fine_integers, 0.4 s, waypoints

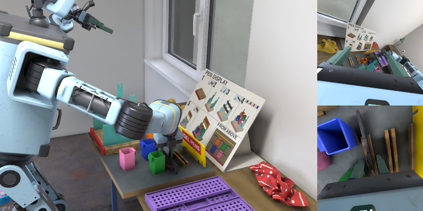R 480 -247 58, 0 21 -98, 100 0 0, 36. L 391 250 505, 65 -69 -31, -57 -72 40, 110. Base. Camera -66 -1401 804, 38 85 -38, 92 -40 1
47957,-24713,5767,-21092,-21146,-2177,3602,39126,24965,50530,20670,-3974,12337,11000,0,0,0

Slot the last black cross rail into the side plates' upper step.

47952,-24719,5800,-21095,-21151,-2176,2,39124,24961,50524,20670,-3973,12335,11000,4,0,0
